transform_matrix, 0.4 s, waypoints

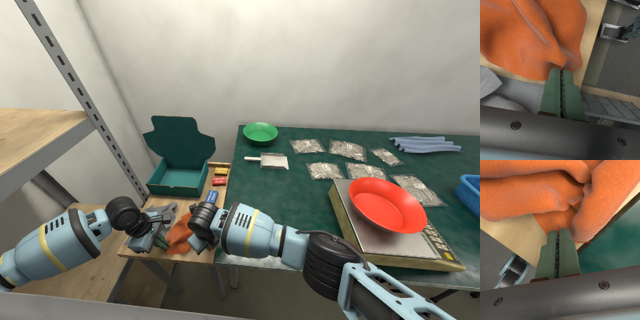R 396 144 15, 7 10 -99, 81 -58 0, 2. L 374 293 33, 1 -24 -97, -100 -2 -1, 2. Base. Head 5 42. Camera 145 7 657, 74 6 -67, 9 -100 0
right matrix: 0.575 0.815 0.074 0.396 0.809 -0.579 0.096 0.144 0.122 0.005 -0.993 0.015; gripper: 0.002
left matrix: 0.013 -1.000 0.011 0.374 -0.970 -0.015 -0.244 0.293 0.245 -0.008 -0.970 0.033; gripper: 0.002
base: 0.000 0.000 0.000
head: 0.086 0.734

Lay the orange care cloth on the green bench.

right matrix: 0.548 0.834 0.067 0.393 0.828 -0.552 0.099 0.135 0.119 0.001 -0.993 0.016; gripper: 0.000
left matrix: 0.014 -1.000 0.010 0.375 -0.972 -0.016 -0.236 0.286 0.236 -0.007 -0.972 0.034; gripper: 0.001
